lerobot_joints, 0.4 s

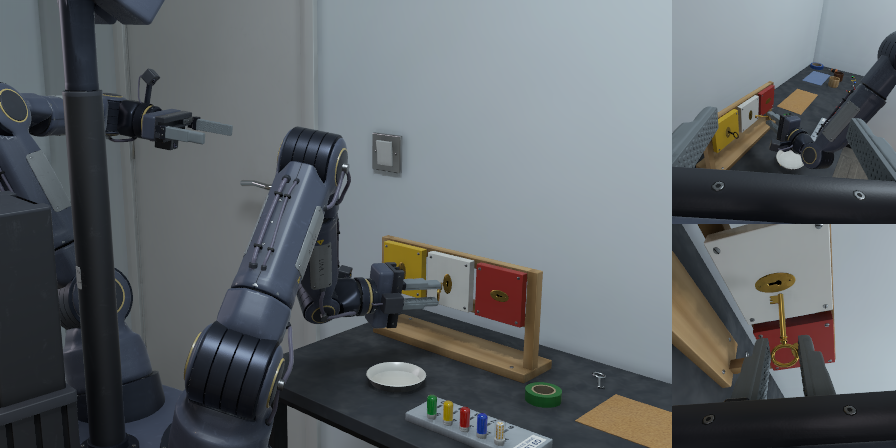R joints -37 52 -11 110 56 -76 69, 588 -95 149, 92 -39 -7, 1 -14 99, 23. L joints -4 -15 -31 100 57 86 85, 360 262 432, 48 -87 -13, -87 -49 1, 110. Torso joints 436. Camera -570 -1083 654, 66 71 -24, 73 -68 0
{"right_j1.pos": -36.9, "right_j2.pos": 52.4, "right_j3.pos": -10.8, "right_j4.pos": 109.6, "right_j5.pos": 55.7, "right_j6.pos": -76.3, "right_j7.pos": 68.8, "right_grip.pos": 21, "left_j1.pos": -4.1, "left_j2.pos": -15.3, "left_j3.pos": -30.6, "left_j4.pos": 99.7, "left_j5.pos": 57.0, "left_j6.pos": 86.0, "left_j7.pos": 85.4, "left_grip.pos": 100, "t1.pos": 436.1}

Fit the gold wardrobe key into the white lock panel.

{"right_j1.pos": -37.6, "right_j2.pos": 53.5, "right_j3.pos": -10.1, "right_j4.pos": 107.2, "right_j5.pos": 59.7, "right_j6.pos": -77.3, "right_j7.pos": 66.7, "right_grip.pos": 0, "left_j1.pos": -4.1, "left_j2.pos": -15.3, "left_j3.pos": -30.6, "left_j4.pos": 99.7, "left_j5.pos": 57.0, "left_j6.pos": 86.0, "left_j7.pos": 85.4, "left_grip.pos": 100, "t1.pos": 436.1}
